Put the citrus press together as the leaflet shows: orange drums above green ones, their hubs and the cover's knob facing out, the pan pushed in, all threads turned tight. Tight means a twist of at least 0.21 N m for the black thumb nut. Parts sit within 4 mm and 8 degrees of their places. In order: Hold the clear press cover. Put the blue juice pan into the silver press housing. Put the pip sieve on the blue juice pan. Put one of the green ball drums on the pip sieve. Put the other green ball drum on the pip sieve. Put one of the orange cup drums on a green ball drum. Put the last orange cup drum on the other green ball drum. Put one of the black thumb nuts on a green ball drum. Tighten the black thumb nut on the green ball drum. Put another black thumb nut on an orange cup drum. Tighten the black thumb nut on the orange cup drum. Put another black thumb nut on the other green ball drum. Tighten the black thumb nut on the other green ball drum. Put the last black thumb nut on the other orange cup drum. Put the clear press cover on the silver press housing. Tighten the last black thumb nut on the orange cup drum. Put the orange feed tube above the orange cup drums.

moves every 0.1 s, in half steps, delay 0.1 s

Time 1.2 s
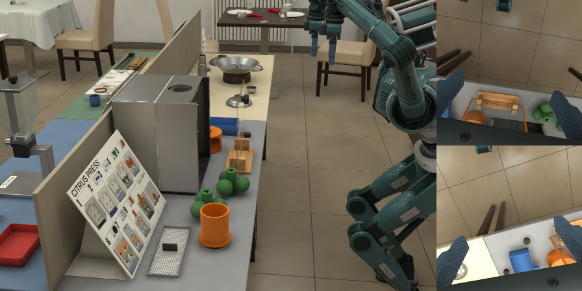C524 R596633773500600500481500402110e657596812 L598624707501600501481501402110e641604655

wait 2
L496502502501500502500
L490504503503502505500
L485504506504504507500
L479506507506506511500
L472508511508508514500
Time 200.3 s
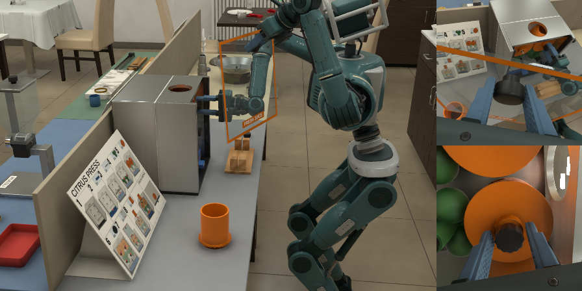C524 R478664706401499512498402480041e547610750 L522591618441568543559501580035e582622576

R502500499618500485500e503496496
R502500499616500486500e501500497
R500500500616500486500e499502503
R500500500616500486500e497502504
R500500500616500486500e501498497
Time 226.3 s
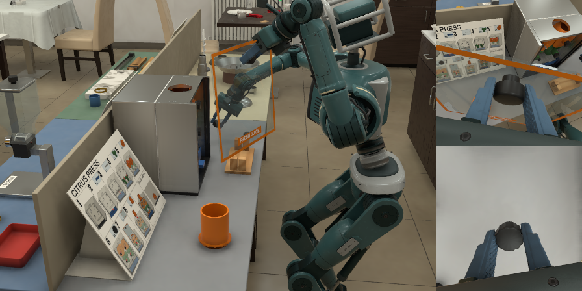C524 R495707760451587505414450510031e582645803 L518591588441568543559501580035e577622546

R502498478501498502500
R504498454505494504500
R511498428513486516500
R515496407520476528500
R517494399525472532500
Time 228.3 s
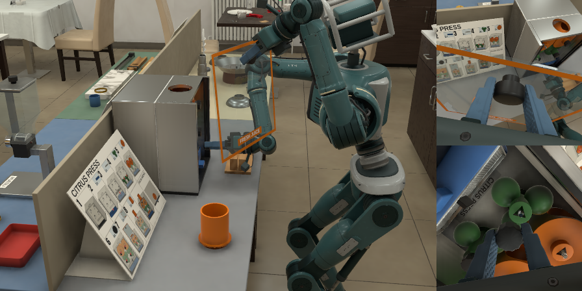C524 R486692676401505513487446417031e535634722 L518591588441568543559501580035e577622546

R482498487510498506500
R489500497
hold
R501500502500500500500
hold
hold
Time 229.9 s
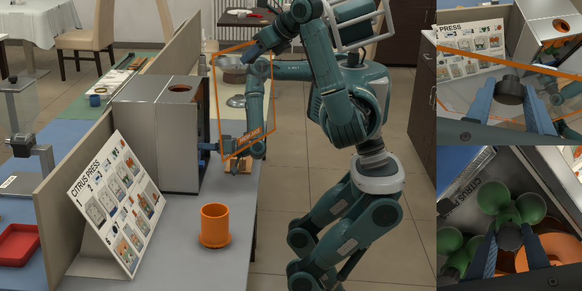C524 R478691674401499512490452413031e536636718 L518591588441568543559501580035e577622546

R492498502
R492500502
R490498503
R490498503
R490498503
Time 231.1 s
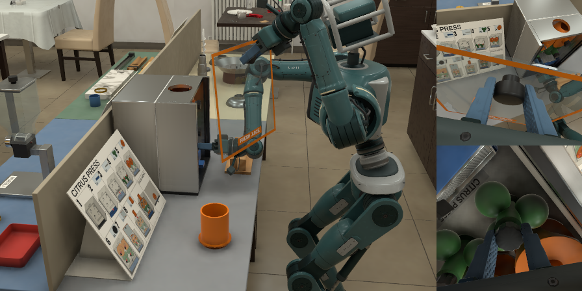C524 R476691674401500511490452413031e536636718 L518591588441568543559501580035e577622546

R499498503452502508500
R499498503407500513500
R497498504388500516500
R497498504385500515500
R499498503385500515500
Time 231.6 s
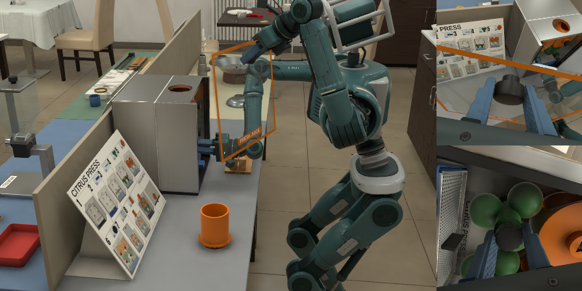C524 R476691674401499512496407463031e535636719 L518591588441568543559501580035e577622546

R499498503383500516500
R499498503385500515500
R497498504385500515500
R497498504385500515500
R497498504383500516500
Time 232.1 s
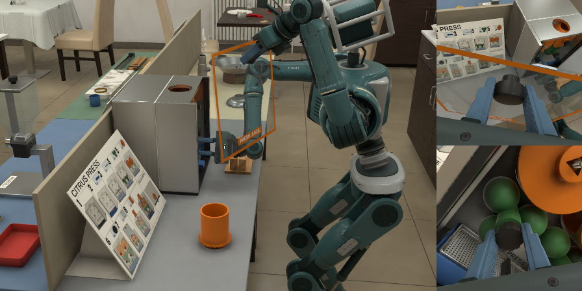C524 R476691674401499512509424564031e535637719 L518591588441568543559501580035e577622546

R497498504383498516500
R499498503385498515500
R499498503385498515500
R499498503391498514500
R499498503432498510500
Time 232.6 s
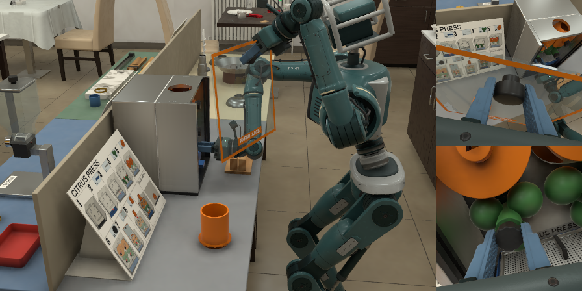C524 R475691674401499513512522597031e535637718 L518591588441568543559501580035e577622546

hold
hold
R499498503500498500500
hold
hold
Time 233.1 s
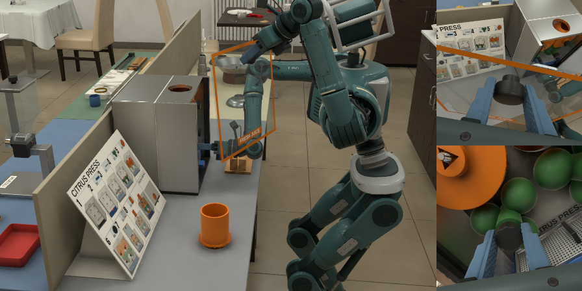C524 R475691674401499512511541591031e536636718 L518591588441568543559501580035e577622546

R501500502500500500500
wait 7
R500500500500500500511
hold
hold
hold
hold
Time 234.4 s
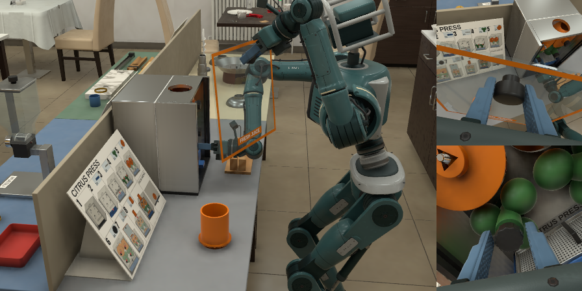C524 R475691674401499513511541590042e535636718 L518591588441568543559501580035e577622546

R501500502530500497500e502494495
R499498503578500492500e502490492
R500498500607500487500e503488489
R500500500615500485500e504488486
R500500500616500486500e502494492
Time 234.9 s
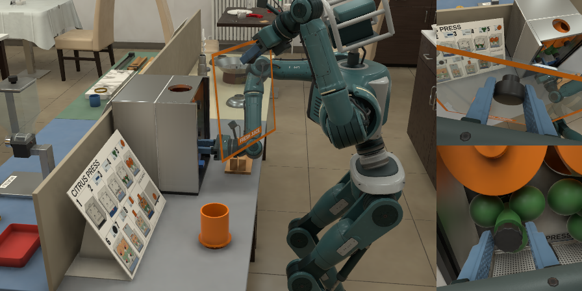C524 R475691674401499512512483598042e536635717 L518591588441568543559501580035e577622546

R500498500618502485500e500500500
R500498500616502486500e499502503
R500500500616500486500e500500500
R501500502616500486500e501498497
R500500500615502485500e500500500
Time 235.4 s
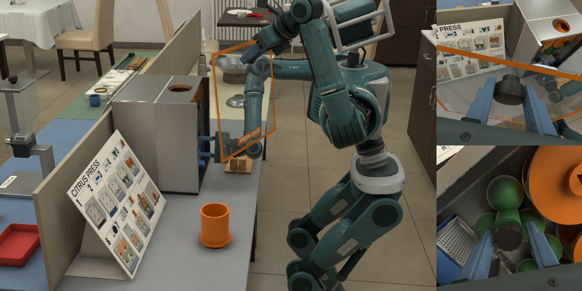C524 R475691674401499512505404528042e536634716 L518591588441568543559501580035e577622546

R500500500615502485500e499502503
R500500500616500486500e500500500
R501500502616500486500e501498497
R502498499618502485500e500500500
R502498499615502485500e499502503
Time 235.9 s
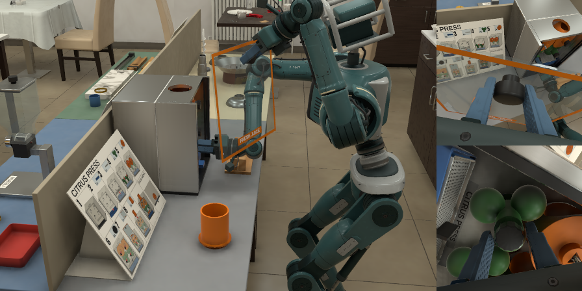C524 R475691674401498512492431428042e536634715 L518591588441568543559501580035e577622546

R500500500615502485500e498504505
R500500500616500486500e500500500
R501500502618500485500e501496497
R500500500618502485500e500500500
R500500500615502485500e500500500
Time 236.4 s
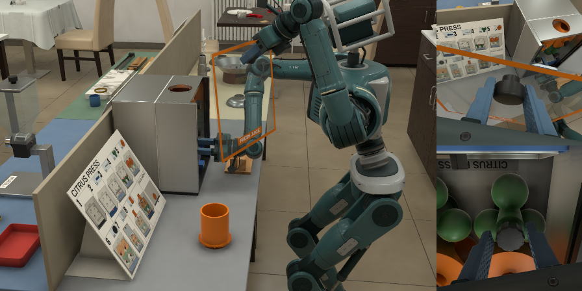C524 R475691674401499512488533406042e536634716 L518591588441568543559501580035e577622546

R500500500618502485500e501500497
R500500500618500485500e501498497
R500498500615500485500e499500503
R501498502616502486500e500500500
R501500502616502486500e503494489
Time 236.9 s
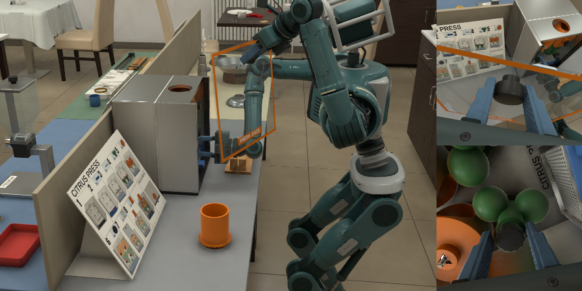C524 R475691674401499512497599487042e536634716 L518591588441568543559501580035e577621546

R500500500618500485500e510478472
R500500500586500489500e508482477
R502500499537500496500
hold
hold
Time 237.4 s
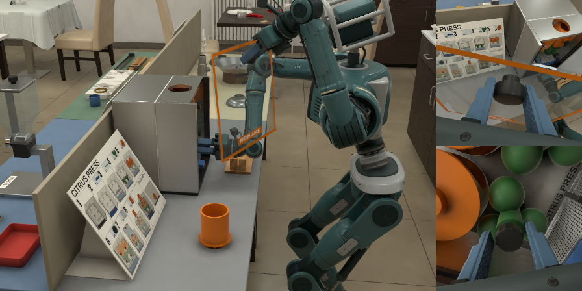C524 R475691674401498512505583556042e538631711 L518591588441568543559501580035e577621546

R500500500500500500460
R500500500500500500460
R500500500500500500460
hold
hold
R500500500470500503500
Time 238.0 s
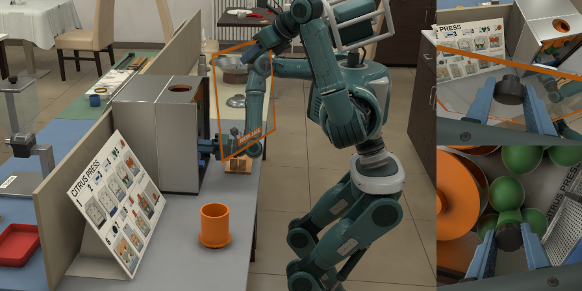C524 R475691674401498512505583556031e538631711 L518591588441568543559501580035e577622546

R500500500422500508500e486530542
R500500500393500513500e487532543
R500498500382498515500
R500498500382498515500
R500498500384498514500
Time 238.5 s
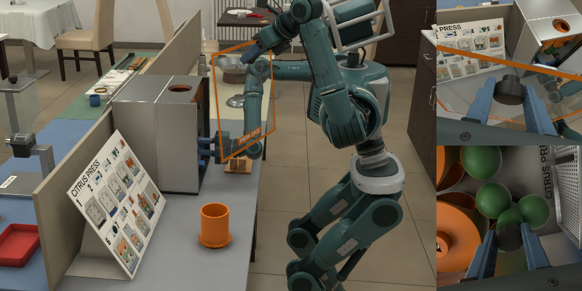C524 R475691674401499512497599488031e536636718 L518591588441568543559501580035e577622546

R500498500384498514500
R500496500385498515500
R500496500385498515500
R500496500383498516500
R500496500383498516500
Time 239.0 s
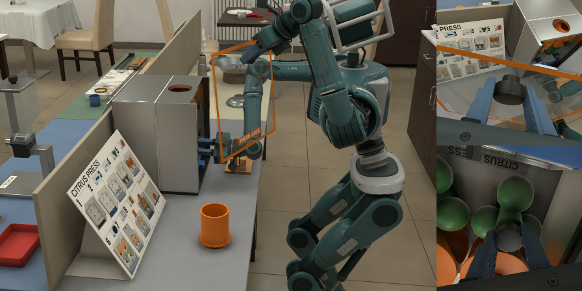C524 R475691674401499513488535407030e535637718 L518591588441568543559501580035e577622546

R501496502383498516500
R501496502383498516500
R499496503383498516500
R499496503383498516500
R499496503384498518500
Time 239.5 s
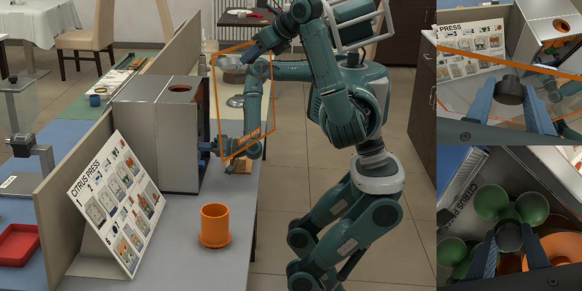C524 R475691674401500513491432428030e535637719 L518591588441568543559501580035e577622546

R500496504384498518500
R500496504386498517500
R500498504384500518500
R500498504382500517500
R500498504385500515500
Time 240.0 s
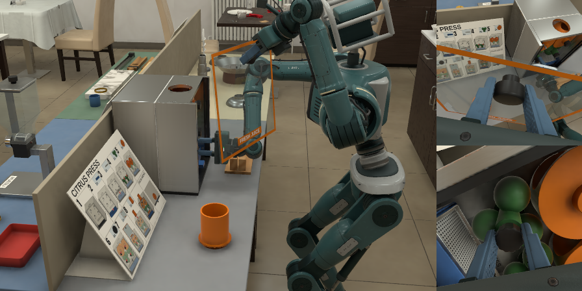C524 R475691674401500512504404528030e535636719 L518591588441568543559501580035e577622546

R500498504385502515500
R500500504383502516500
R500500504383500516500
R499500503385500515500
R499500503385500515500
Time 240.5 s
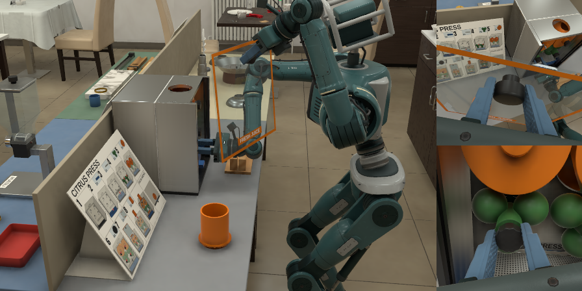C524 R475691674401499512512481598030e535636719 L518591588441568543559501580035e577622546

R499500503414500511500
R501500502462500505500
hold
hold
R501500502500500500511
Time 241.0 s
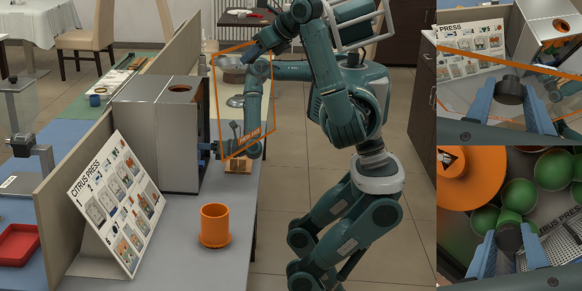C524 R475691674401499512511541591030e535636719 L518591588441568543559501580035e577622546

hold
hold
R500500500
R500500500511500499500
R500500500553500493500e502494487
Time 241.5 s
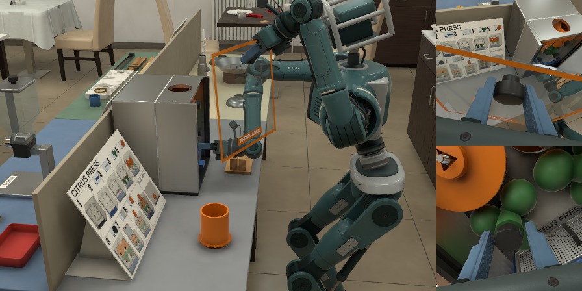C524 R475691674401499512511541591041e535636719 L518591588441568543559501580035e577622546

R502500499596500488500e504486486
R502500499613502486500e505486484
R500500500616502486500e502494492
R500498500616502486500e500500500
R500500500617500484500e498502505
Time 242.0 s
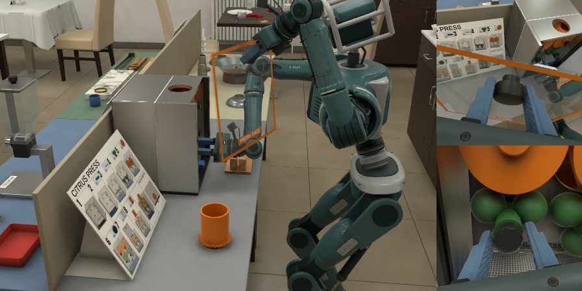C524 R475691674401498512512462592041e536634716 L518591588441568543559501580035e577622546

R500500500617500484500e498504505
R500500500616500486500e501500497
R500500500618502485500e502498495
R500498500616502486500e500500500
R502500499615500485500e500498500
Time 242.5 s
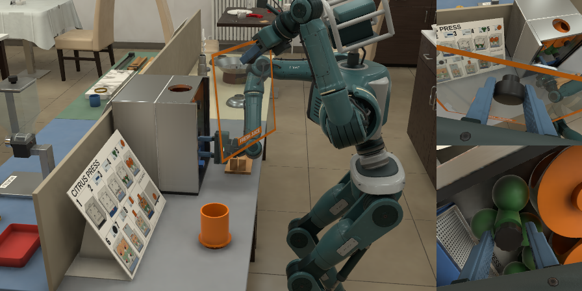C524 R475691674401499512502400507041e536634716 L518591588441568543559501580035e577622546

R501500502617500484500e501496497
R501500502618500485500e500500500
R500500500616500486500e498504505
R500498500614502487500e498504505
R500498500616502486500e501500497
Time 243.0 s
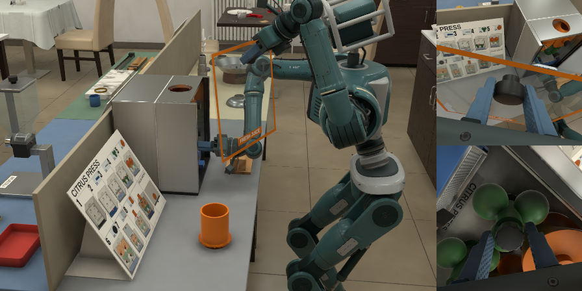C524 R475691674401499512490448415041e536634716 L518591588441568543559501580035e577622546

R500500500617502484500e501498497
R500500500618500485500e500500500
R501500502616500486500e499500503
R501500502616502486500e501498497
R500500500616502486500e501498497
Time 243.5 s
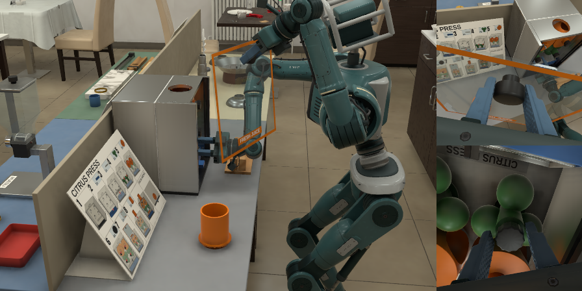C524 R475691674401498512489553416041e536634716 L518591588441568543559501580035e577622546

R502500499615502485500e500502500
R500500500617502484500e498504505
R500500500618500485500e501498497
R500500500616500486500e505488484
R502498499605500488500e507486476
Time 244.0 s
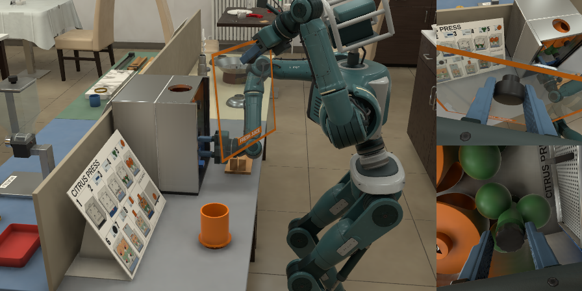C524 R475691674401499512500600509041e536634716 L518591588441568543559501580035e577621546

R500498500564502492500
hold
hold
hold
R500500500500500500460
